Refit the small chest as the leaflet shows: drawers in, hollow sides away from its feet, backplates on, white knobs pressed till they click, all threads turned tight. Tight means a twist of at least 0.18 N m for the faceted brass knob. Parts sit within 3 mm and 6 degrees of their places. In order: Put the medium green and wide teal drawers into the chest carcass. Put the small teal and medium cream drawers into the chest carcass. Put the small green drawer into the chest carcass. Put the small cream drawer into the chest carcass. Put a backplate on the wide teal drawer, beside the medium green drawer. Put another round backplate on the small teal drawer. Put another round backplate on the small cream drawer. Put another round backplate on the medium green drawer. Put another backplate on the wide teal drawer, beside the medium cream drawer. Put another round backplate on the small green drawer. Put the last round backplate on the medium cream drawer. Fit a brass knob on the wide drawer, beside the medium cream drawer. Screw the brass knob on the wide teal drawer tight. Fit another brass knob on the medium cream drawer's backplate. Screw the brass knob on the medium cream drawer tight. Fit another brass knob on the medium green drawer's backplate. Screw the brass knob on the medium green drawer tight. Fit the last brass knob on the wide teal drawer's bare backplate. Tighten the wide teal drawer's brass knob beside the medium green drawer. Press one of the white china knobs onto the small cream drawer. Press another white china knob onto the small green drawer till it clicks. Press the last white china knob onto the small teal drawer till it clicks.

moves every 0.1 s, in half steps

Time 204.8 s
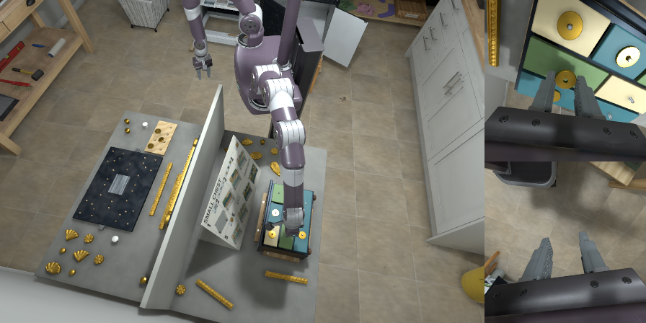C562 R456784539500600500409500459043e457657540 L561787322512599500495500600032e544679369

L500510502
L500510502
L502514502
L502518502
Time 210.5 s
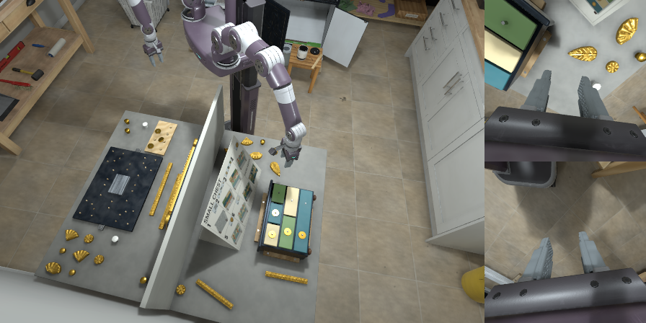C562 R387784565500600500429500430043e389656566 L561774398500600500476500597044e532670441

hold
hold
hold
hold
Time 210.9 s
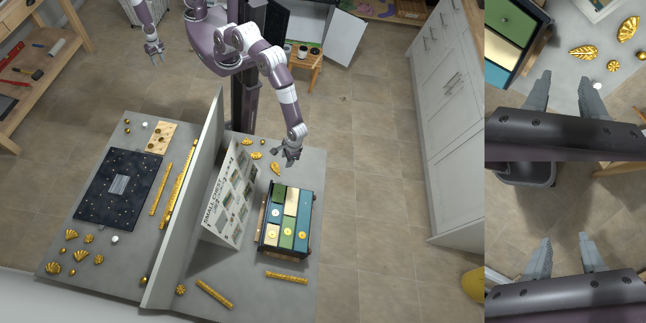C562 R388784566500600500429500430043e389657566 L561774399500600500476500597044e532669441

hold
hold
hold
hold
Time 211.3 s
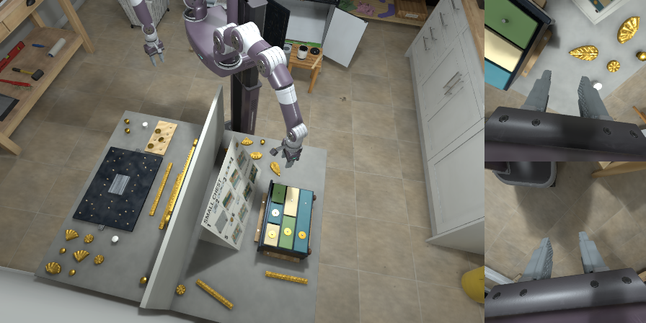C562 R388784565500600500429500430043e389656566 L561774398500600500476500597044e532670441

L482466504
L461434504500502500500
L442416503500506500500
L426416506500508500500
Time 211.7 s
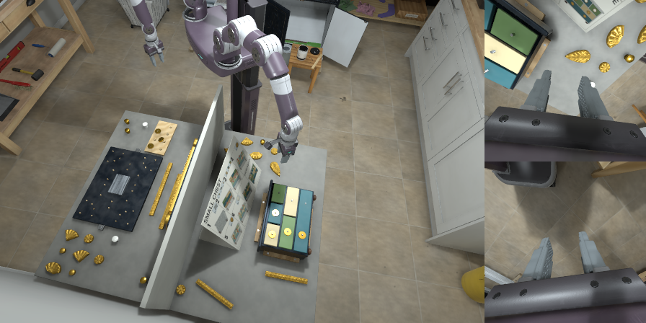C562 R388784565500600500429500430043e389657566 L553761399500600500479500598044e527660443

L415418507500508500500
L411424510502510501500
L409426513502512501500
L407430517501514503500
